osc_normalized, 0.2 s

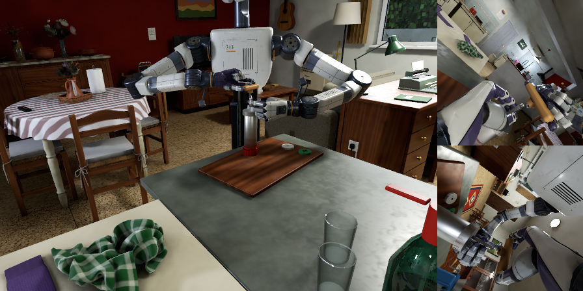R 387 59 297, 50 87 -8, -87 50 4, 73, tips 16 2 126, 24 102 125, 6 77 125, -10 43 56, -22 42 51. L 398 76 230, -45 -89 0, -89 45 0, 3, tips 15 -36 124, 24 -53 126, 6 -54 125, -10 -43 56, -22 -42 51. Base. Camera 1546 171 519, -91 -19 -37, -19 98 -4

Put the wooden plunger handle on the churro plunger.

[-0.010, 0.026, -0.035, 0.036, -0.020, 0.012, -0.20, 0.000, 0.000, 0.000, 0.000, 0.000, 0.000, 0.000, 0.000, 0.000, 0.000, 0.000, 0.000, 0.000, 0.000, 0.000, 0.000, 0.000, 0.000, 0.000, 0.000, 0.000, 1.00, 0.000, 0.000, 0.000, 0.000, 0.000, 0.000, 0.000, 0.000, 0.000, 0.000, 0.000, 0.000, 0.000, 0.000, 0.000, 0.000, 0.000, 0.000]
